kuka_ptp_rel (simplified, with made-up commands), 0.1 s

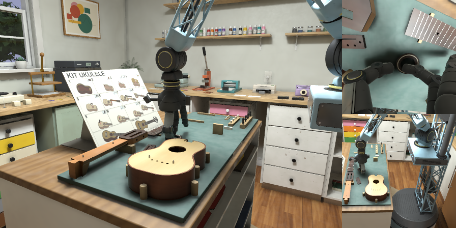R joints -38 39 -24 118 24 29 72, 587 162 34, 1 -7 -100, 26 -96 7, 18, tips 0 -23 158, 30 121 160, 0 18 160, -30 120 161. Torso joints 542. Base. Camera 197 908 307, 46 -86 -22, -88 -47 1

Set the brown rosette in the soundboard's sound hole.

GRIP(17.5)
